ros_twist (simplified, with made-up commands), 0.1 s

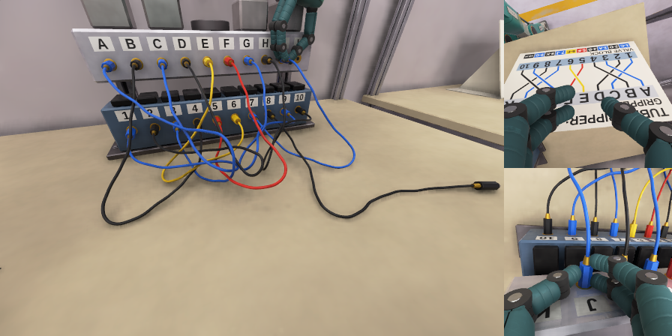R 595 -258 175, 1 26 -97, -15 96 26, 7, tips 0 -15 144, 12 9 146, -12 9 147. L 261 454 363, -1 1 -100, 30 95 1, 27, tips 0 22 146, 12 -21 147, -12 -21 147. Base. Head -20 35. Camera 188 -30 199, 77 -28 -58, -34 -94 0

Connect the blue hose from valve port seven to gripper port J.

right_twist: {linear: {x: -0.048, y: 0.003, z: -0.010}, angular: {x: -0.01, y: -0.03, z: 0.00}}
right_gripper: {position: 0.000}
right_thumb: {thumb_x: 0.000, thumb_y: 0.000, thumb_z: 0.000}
right_index: {index_x: 0.000, index_y: 0.000, index_z: 0.000}
right_middle: {middle_x: 0.000, middle_y: 0.000, middle_z: 0.000}
left_twist: {linear: {x: 0.000, y: 0.000, z: 0.000}, angular: {x: 0.00, y: 0.00, z: 0.00}}
left_gripper: {position: 0.027}
left_thumb: {thumb_x: 0.000, thumb_y: 0.000, thumb_z: 0.000}
left_index: {index_x: 0.000, index_y: 0.000, index_z: 0.000}
left_middle: {middle_x: 0.000, middle_y: 0.000, middle_z: 0.000}
cmd_vel: {linear: {x: 0.003, y: -0.001}, angular: {z: 0.00}}
head: {pan: 0.00, tilt: 0.00}
